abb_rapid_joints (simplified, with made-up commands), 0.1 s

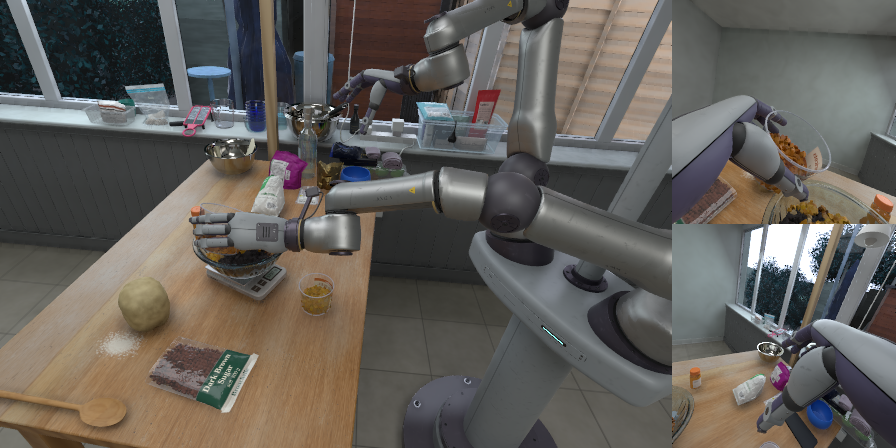R joints -1 -10 121 89 -62 -56, 376 -459 385, 47 -28 -84, 14 -91 38, 106, tips 16 -12 136, 28 115 137, 6 116 138, -18 116 134. L joints -38 81 44 37 -26 0, 729 -286 220, 48 -74 -47, -85 -27 -46, 95, tips 16 5 138, 28 -110 138, 6 -102 138, -16 -101 134. Camera 755 356 651, -33 -76 -56, -93 37 5
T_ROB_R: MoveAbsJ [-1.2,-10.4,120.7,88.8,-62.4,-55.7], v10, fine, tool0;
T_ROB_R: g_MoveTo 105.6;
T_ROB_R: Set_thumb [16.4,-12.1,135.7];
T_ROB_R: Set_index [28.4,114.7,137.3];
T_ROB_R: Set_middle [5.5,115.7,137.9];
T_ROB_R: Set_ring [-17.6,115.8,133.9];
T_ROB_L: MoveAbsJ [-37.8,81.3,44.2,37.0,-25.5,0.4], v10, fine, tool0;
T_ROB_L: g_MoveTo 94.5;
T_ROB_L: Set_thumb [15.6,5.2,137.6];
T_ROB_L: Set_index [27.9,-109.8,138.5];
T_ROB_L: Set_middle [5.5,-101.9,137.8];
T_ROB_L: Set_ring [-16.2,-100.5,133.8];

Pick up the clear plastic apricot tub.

T_ROB_L: MoveAbsJ [-38.3,82.2,44.5,32.8,-29.1,-2.2], v200, fine, tool0;
T_ROB_L: g_MoveTo 79.3;
T_ROB_L: Set_thumb [16.6,-11.8,140.5];
T_ROB_L: Set_index [26.8,-99.7,140.7];
T_ROB_L: Set_middle [5.5,-94.1,137.3];
T_ROB_L: Set_ring [-16.5,-100.9,133.8];
